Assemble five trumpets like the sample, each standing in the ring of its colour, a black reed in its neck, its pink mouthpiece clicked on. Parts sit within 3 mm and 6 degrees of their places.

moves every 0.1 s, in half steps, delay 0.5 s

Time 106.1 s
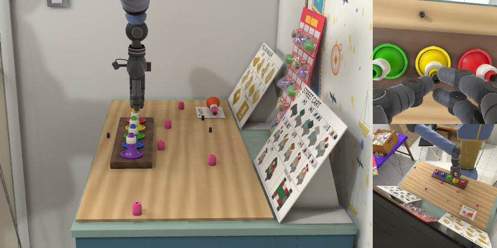C518 R458644736498600505496495600000t500487676i515512678m485508677e457515632

R498494502t500499500i500501500m500501500
R498490502t500498500i500502500m500503500
R498478502t500496500i500503500m500504500
R501466506500498498500t500496500i500504500m500505500
R522464521498494498500t500489500i500511500m500513501
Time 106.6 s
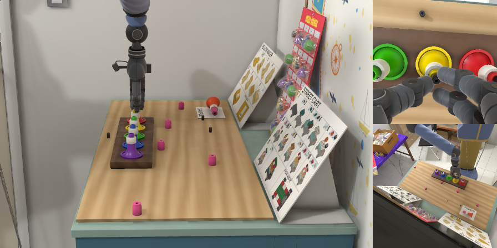C518 R458645736498600505496495600000t500487676i515512678m485508677e457516632

R547474540498490500500t500491500i500509500m500512501e507482544
R568494557498486500500m500509501e512492560
R580512566498484498500e515506575
R586524567498484498500m500502500e516516581
R587528565498484498500e515522585
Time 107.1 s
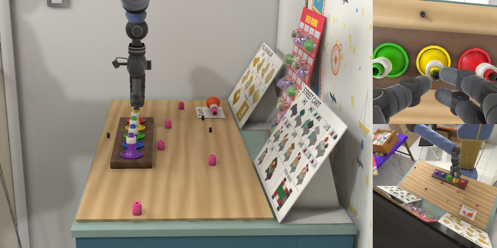C518 R458640736499600505495495600010t500482677i515517678m485513677e457513633

R585530565498484498500e513524586
R583530564499482496500
R584532567499482496500
R584532567499484496500
R584532567499484496500e498532608
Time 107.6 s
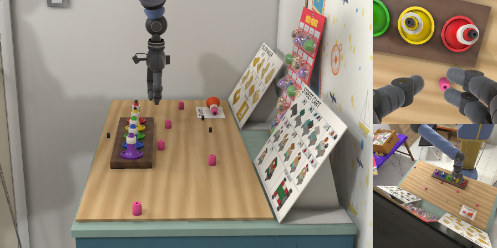C518 R479642752498600503482497598027t500474677i515525678m485524678e461513654

R584530567499484496500
R576526559499484496500
R562524548499486496500
R546522536499490496500
R530520523499494496500
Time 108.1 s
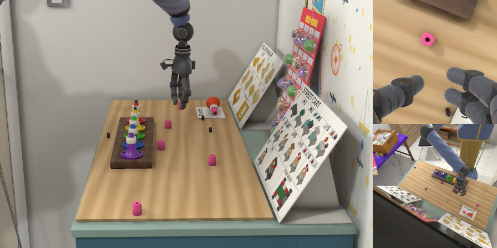C518 R502651769498600501466498594028t500474677i515525678m485524678e461520680

R514512511
hold
hold
hold
R497510504t500504500i500495500m500496500
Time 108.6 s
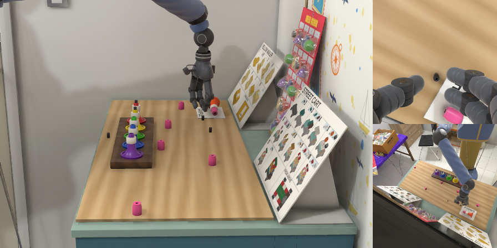C518 R519658783499600500455500589028t500474677i515525678m485524678e458529702

R497522504t500505500m500495500
R497528504t500505500i500494500
R498526502t500505500i500494500m500495500
R496520499t500505500i500494500m500495500
R498512500t500505500i500494500m500495500
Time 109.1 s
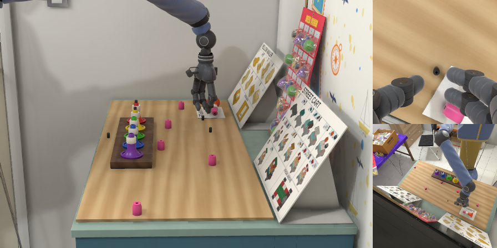C518 R520660783500600500455500589027t500474677i515525678m485524678e458530703

R498504500t500505500i500494500m500495500
Rt500505500i500494500m500495500
Rt500502500i500497500m500495500
Rt500500499i500499499m500495500
Rt500502499i500497499m500498500
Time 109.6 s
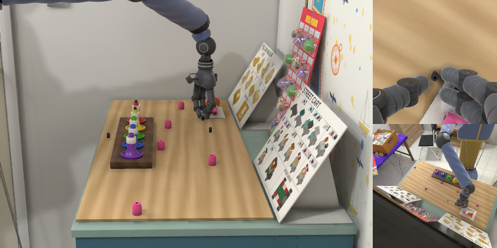C518 R520667784500600500455500589011t500483677i515515678m485516678e458534704

Rt500505498i500495498m500499499
Rt500506498i500494498m500499499
hold
R496496501t500504499
R496482499e502492502
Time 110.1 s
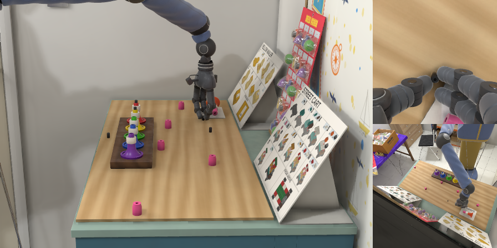C518 R520667784500600500455500589003t500485677i515512679m485509678e458535704

R495468497e500480498
R481456482
R463456464500504500500
R447460442502506500500
R432468427502506500500
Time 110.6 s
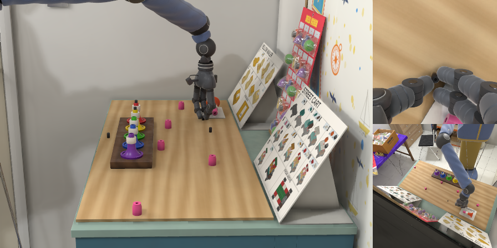C518 R520667784500600500455500589000t500487677i515512679m485509677e458534703

R425470419500508502500e509468398
R425470419500508502500e504468405
R425472421500508502500
R425474419500506502500
R425472419499506504500
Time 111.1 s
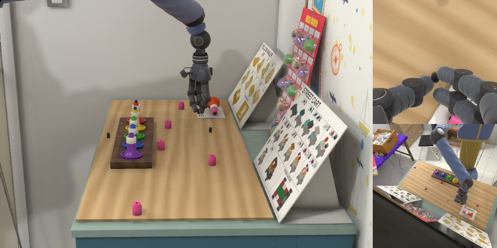C518 R512657774501600501457500590001t500487677i515512679m485508677e461523683

R425470419499508504500e488478410
R425470419498508502500e484474411
R423470419498508502500e482482412
R425472419499508504500e478486410
R427472421499506504500
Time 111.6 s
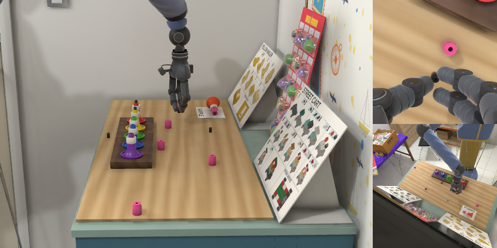C518 R493650752502600501463500593001t500487677i515512679m485508677e461515655

R433474429500506502500
R443480439498506502500
R456486454498504502500
R466492466498504502500e487496465
R477498481
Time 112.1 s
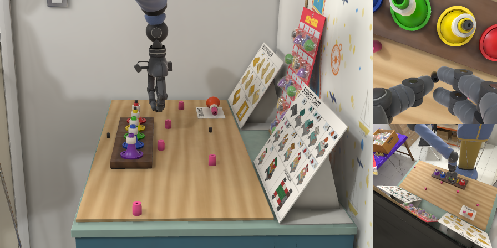C518 R473643729501600501470499595001t500487677i515512679m485508677e455508630

R488500491
R493500496500500502500
hold
hold
R498498502
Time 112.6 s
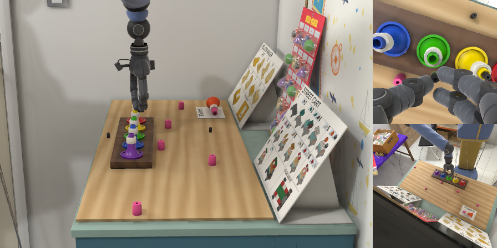C518 R462639715501600500474500597001t500487677i515512679m485508677e451507618

hold
R492504500507500508500
R486510499514500513500
R488512498510500510500
R494508501
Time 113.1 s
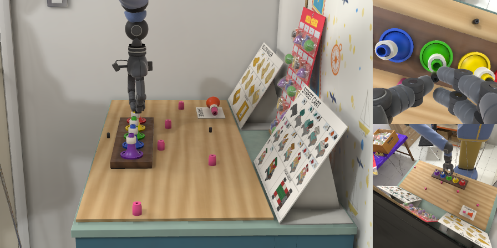C518 R461639714500600500475500597001t500487677i515512679m485508677e451507617

R497504504
R497504504500500500500
R498506502
R498508500
R498508500
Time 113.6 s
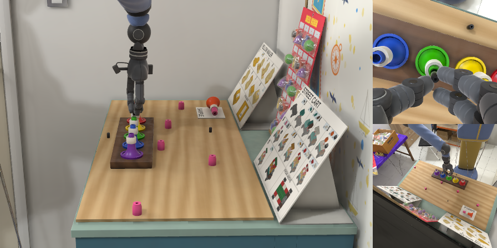C518 R459642714494600506475492596001t500487677i515512679m485508677e450511612

R498508502
hold
hold
hold
hold
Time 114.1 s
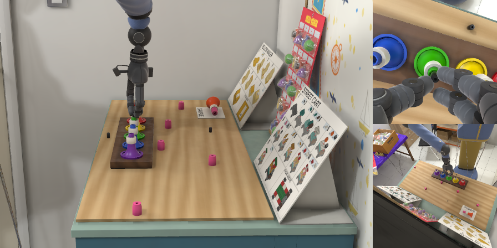C518 R459644714493600507475492596001t500487677i515512679m485508677e450513612

Rt500503499i500496499
R498496502t500501500i500499500
R498494502t500499500i500501500m500501500
R498494502t500498500i500502500m500503500
R498492502t500497499i500503499m500504500
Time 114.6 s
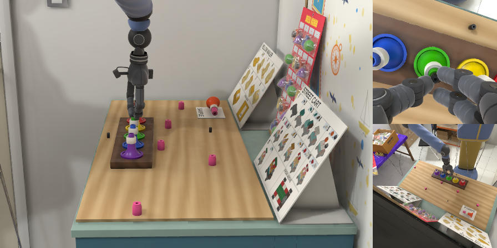C518 R459645714493600507475492596000t500487677i515512679m485508677e450514612

R498490502500498500500t500496499i500504499m500505500
R498488502500496500500t500489500i500511500m500512501
R496486501500496500500i500510500m500512501e496490497
R496484501500494500500
R495482503500492498500i500502499
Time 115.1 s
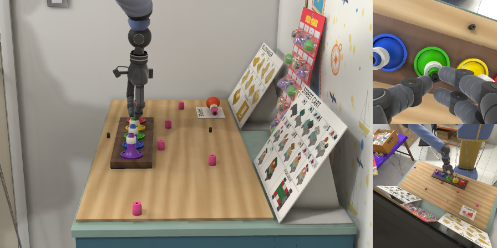C518 R459644714493600507475492596005t500485677i515514679m485511677e450513611

R495480503500490498500
R493480505500484500500m500501500
R489484506500476500500
R486488507500470498500
R484492509500466498500
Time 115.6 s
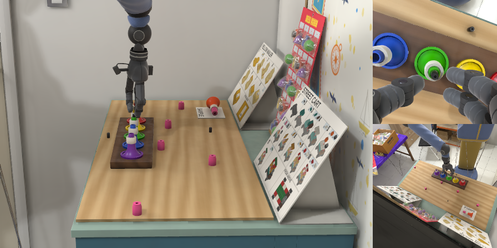C518 R459641714493600507470492595028t500474677i515525678m485524678e449510611

R484494509500464498500e503490515
R484496509500462498500e503488515
R481498510500462498500e503492513
R482498508500462498500e504496511
R482498508500462498500e504496511
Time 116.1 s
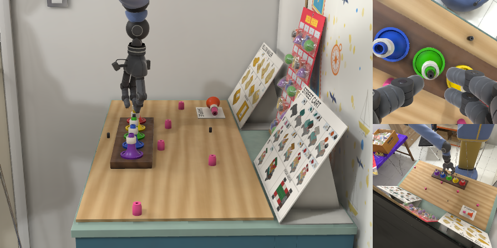C518 R456638716493600506449491586028t500474677i515524678m485524678e449508613

R482498508500460498500e503496513
R481500510500460498500e504496511
R483498511500462498500e503494513
R483498511500462498500e504494511
R481498510500462498500e504496511
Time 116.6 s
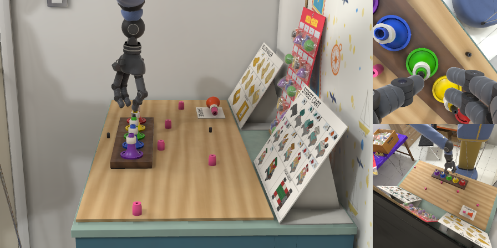C518 R452638717493600504422492562028t500474677i515524678m485524678e450504617

R482498508500462498500e504496511
R482500508500462498500e503496513
R484500509500462498500e503496513
R484500509500462498500e503498513
R484502509500464498500e504498511
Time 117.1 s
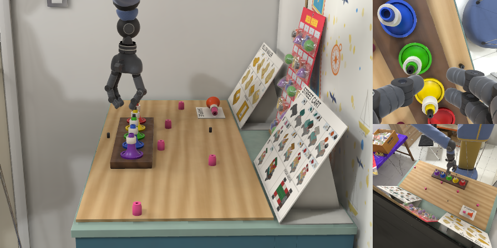C518 R448638720494600502405493530028t500474677i515524678m485524678e451502622

R482504508500464500500e504500511
R482506508500464500500e504500509
R484506509500468498500
R486508509500470498500
R486508507500470498500
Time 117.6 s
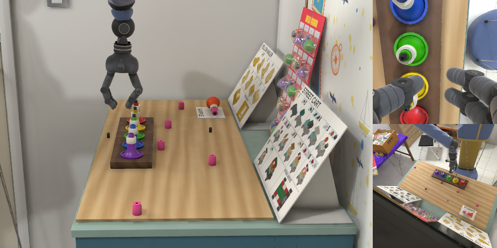C518 R444639722495600501400495495028t500474677i515524678m485524678e452500626

R486508507502470498500
R486508507502470498500
R486510507500470498500e504500511
R486510507500472498500
R486510507500472498500
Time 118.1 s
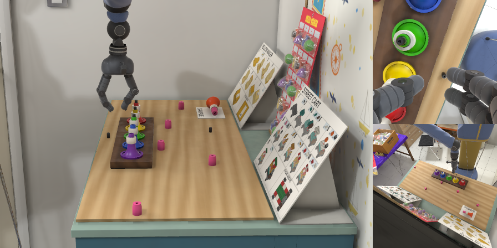C518 R441641723495600500406495465028t500474677i515524678m485524678e453500631

R486510507500470498500
R486510507500470500500
R486510507500472500500
R488508508500472498500
R489508506500472498500e504502511
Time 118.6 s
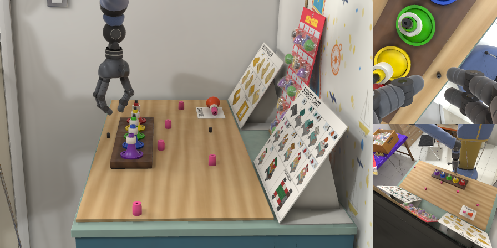C518 R438644725497600500419497441028t500474677i515524678m485524678e454501635

R487510505500472498500e504502511
R486510507500470498500e504506509
R486510507500472498500e504508509
R491504504500484498500
hold
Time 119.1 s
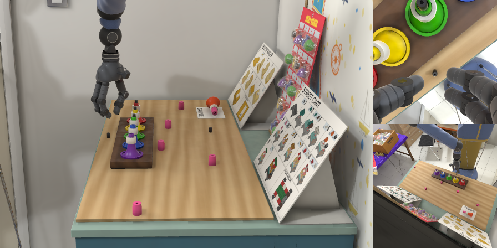C518 R435648726498600499438498421028t500474677i515524678m485524678e456502639

hold
hold
R493502505500488500500e505526487
R491508506500478500500e508546481
R489512504500474500500e507540487
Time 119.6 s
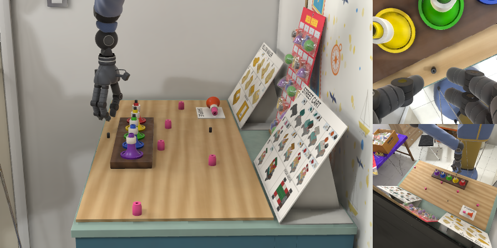C518 R433650727499600499454499411028t500474677i515524678m485524678e457502642

R489512506500476498500
R489512506500478498500
R491514504500482498500
R493514503500486498500
R495514503500490500500
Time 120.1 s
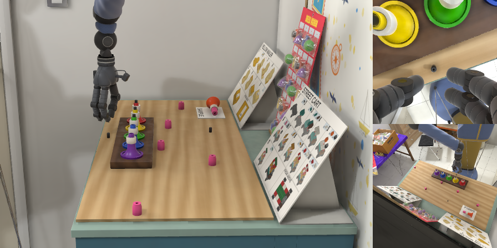C518 R432652728499600500465499406028t500474677i515524678m485524678e458508640

R497514504500492500500
R498514502500492500500
R496512501500494500500
R496510501500496498500
R498506502
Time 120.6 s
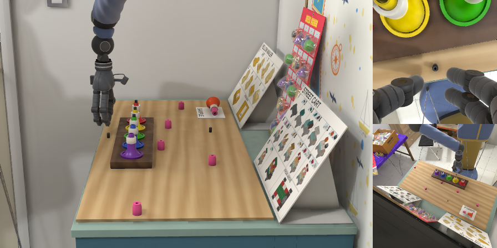C518 R430656729500600500481500402028t500474677i515524678m485524678e459511643

R498504502500498500500
hold
hold
hold
R498508502t500506500i500496501m500495500
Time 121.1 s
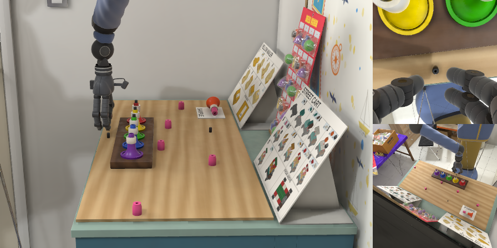C518 R430660729500600500485500401028t500474677i515524678m485524678e459514644

R500518502500498498500
R500526502t500506500i500495500m500495500e504520501
R498526502t500506500i500494500m500494500e504518501
R496520501t500506500i500494500m500494500
R498510502t500506500i500494500m500494500
R498504502t500506500i500494500m500494500
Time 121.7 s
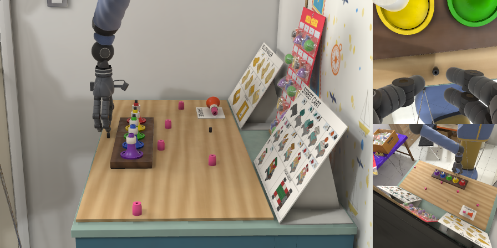C518 R430662729500600500487500401021t500478677i515522679m485521678e460516644

Rt500506500i500494500m500494500
Rt500501500i500499500m500494500
Rt500502498i500496498m500499499
Rt500504497i500494497m500499498
Rt500505498i500495498
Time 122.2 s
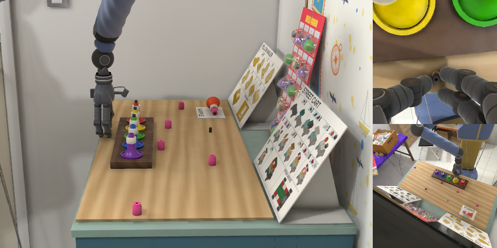C518 R430667729501600500487500401004t500487677i515514679m485513678e461519646

Ri500495498m500499500
hold
hold
R498494502500502500500
R498490502
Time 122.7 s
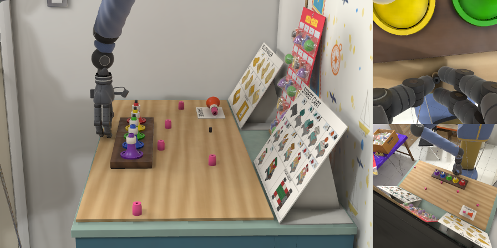C518 R430667729501600500487500401000t500488676i515513679m485508677e461519646

R498484502500502500500
R498480502500504500500
R498474502500504500500
R498472500500504500500
R498472500500504500500
R498472502500506500500
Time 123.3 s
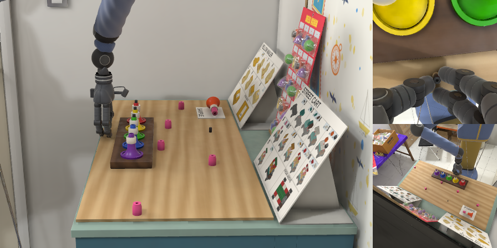C518 R430666729501600500486500401000t500489676i515514679m485508677e460518645

R500470502500506500500
R500470502500506500500e493476492
R500470498498510500500e494478489
R501472496498514500500e495484485
R506474493500518500500e493488476
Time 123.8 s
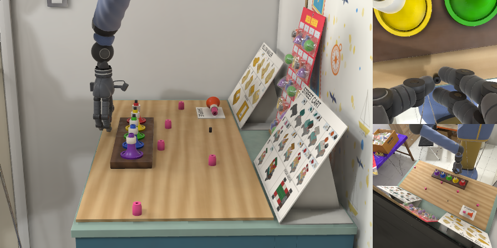C518 R430660728501600501482501402000t500489676i515514679m485508677e459514643

R508476489500524500500e492488470
R509478488500526502500e492492470
R511478486500528502500e492494472
R511480486500530500500e492496472
R511482486500530500500e490494469
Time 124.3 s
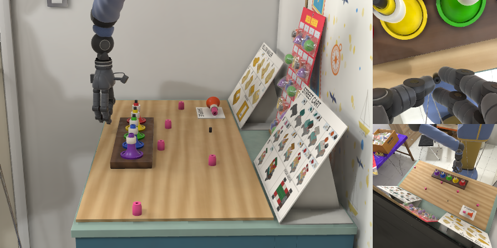C518 R431652728501600500473501404000t500489676i515514679m485508677e458508640

R511480488500530500500
R511478486500530500500
R511480486498530500500
R511480486498530500500
R511480486500530500500
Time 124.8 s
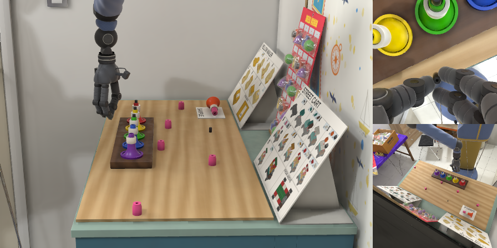C518 R434647724500600501449501414000t500489676i515514679m485508677e455506633

R511480486500530500500
R512482484500532500500
R513484484500534500500e489494473
R514486482500534500500
R514488482498534500500
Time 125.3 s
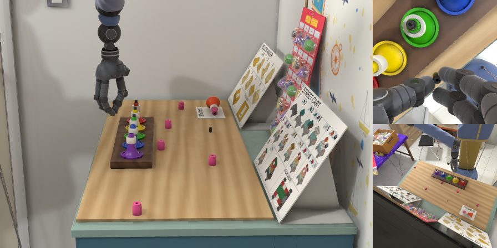C518 R438642720500600500427500432000t500489676i515514679m485508677e453504626

R514492482498536500500
R516494483500538500500
R514496481500538500500
R514496481500538500500e490506471
R516496481500538500500e489504473
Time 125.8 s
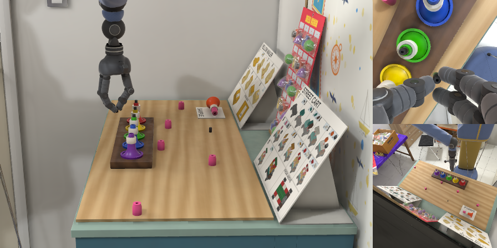C518 R442639715500600501410500457000t500489676i515514679m485508677e450502619

R516496481500538500500e489506473
R516496481500538500500
R514498481500538500500
R514498481498538500500
R514496481498538500500
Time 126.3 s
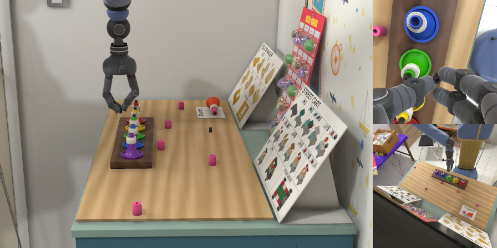C518 R447638710500600500400500491000t500489676i515514679m485508677e448504613

R516496483500538500500
R516498481500538500500e489508473
R514498481500538500500t500503499i500493497e490508478
R514496481500538498500e489506475
R516498481500538498500
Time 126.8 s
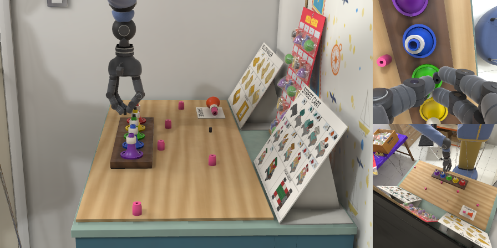C518 R452638704500600500404500527000t500489676i515514679m485508677e446506607

R516498483500538500500
R512500484500534500500
R511502486500528500500
R506502489500520500500
R503502495498514500500
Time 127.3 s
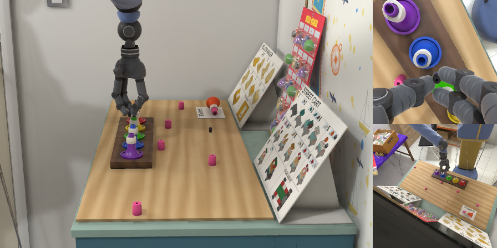C518 R457638699500600501419500559000t500489677i515513678m485508677e443507601

hold
R500498502500502500500
hold
hold
R498498502500502500500
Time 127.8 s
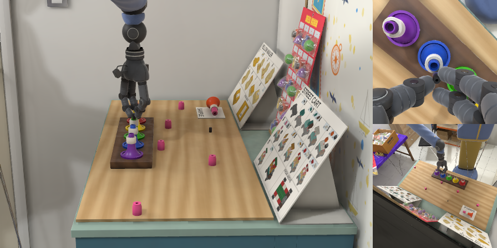C518 R460639694500600501437499578000t500489677i515513678m485508677e442509597

hold
hold
hold
R493506494502500502500
R488512489
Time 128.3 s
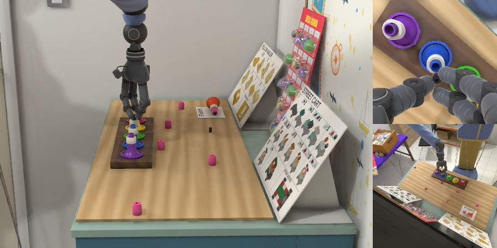C518 R461639694500600500439499579000t500489677i515513678m485508677e442510597

R491512492502500502500e494506489
R496506499e498502498
R498504502
R498504502
R498506502
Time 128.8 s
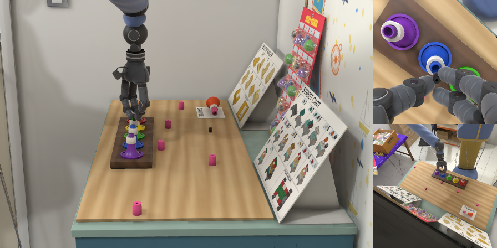C518 R460641693498600501440498580000t500489677i515513678m485508677e441511596

R498508502
R498508502
R496508501
hold
hold
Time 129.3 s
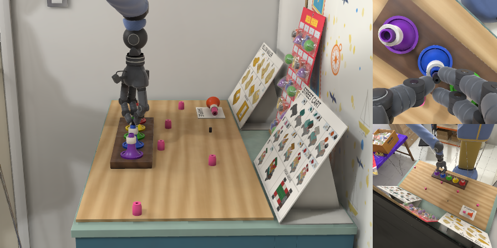C518 R459643693498600501440497580000t500489677i515513678m485508677e442512596

hold
hold
Rt500502499i500497499
R498496502t500501500i500499500
R498494502t500498500i500501500m500502500
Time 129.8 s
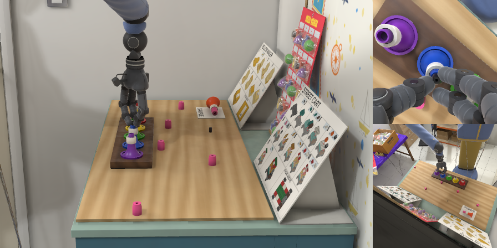C518 R459645693498600501440497580000t500489677i515513678m485508677e442513596

R498490502t500497500i500503500m500503500
R500478502500502500500t500496500i500504500m500505500
R503466507t500492500i500507500m500509501
R520466521500506500500t500489500i500510500m500513501
R542474535498512500500i500506499m500511500e517484534
R563492552498516500500m500507500e531494558
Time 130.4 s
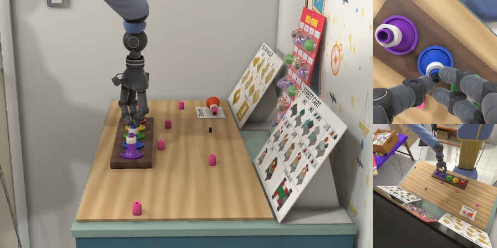C518 R459644693498600501440497580003t500486677i515515679m485509677e442513596

R577508563498520498500e539508569
R578522565498522498500e540520574
R579524563500522498500e537524575
R579526563500520498500e535526575
R577524563500520498500e533528576
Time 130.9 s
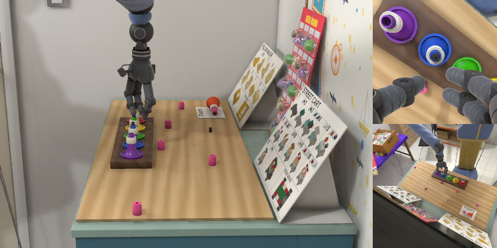C518 R468638700498600501446498584026t500475677i515524678m485523678e445509603

R578526565500522498500e532532582
R578526565499522496500e530534584
R580526566499520496500e527534587
R578526565501520496500e524540589
R578526565501522496500e520538590
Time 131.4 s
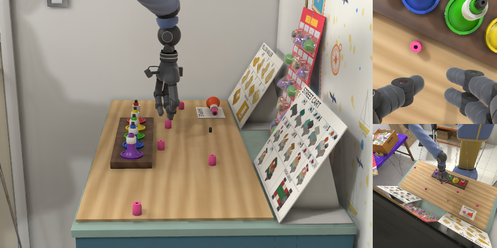C518 R490645717498600501464498593027t500474677i515524678m485524678e455514624

R577526561501520496500
R570524555499518496500
R558522547498516498500
R544518536500512498500
R528518524501508496500
